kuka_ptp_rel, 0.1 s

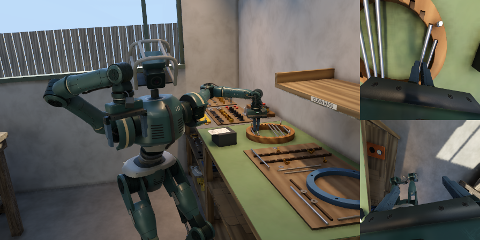R joints -14 133 38 94 -47 101 -152, 383 -323 315, 0 0 -100, 0 -100 0, 110. L joints 81 131 -85 105 -87 88 -65, 117 631 51, -3 3 -100, -63 -77 0, 7. Torso joints 318. Base. Camera 1203 -693 623, -78 55 -28, 59 80 -7

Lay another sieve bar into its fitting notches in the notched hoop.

L: PTP_REL {A1 0.29, A2 0.17, A3 -0.60, A4 -0.04, A5 0.19, A6 -0.58, A7 -0.25}
L: GRIP(0.0)
